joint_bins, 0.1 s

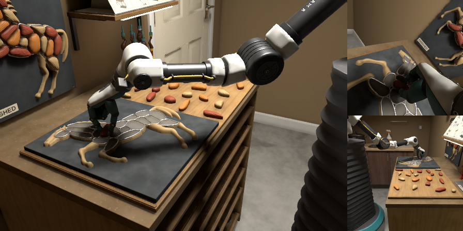R joints 34 17 59 0 -59 23, 604 -426 52, 0 0 -100, 88 -47 0, 6, tips 15 31 124, 15 61 126, 7 43 73, -10 40 66, -21 39 59. Torso joints 443. Base. Camera 684 309 471, -32 -82 -47, -93 37 -1

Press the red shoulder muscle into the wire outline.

128 128 130 128 126 128 0 128 129 128 128 127 128 128 128 128 128 128 128 128 128 128 128 128 128 128
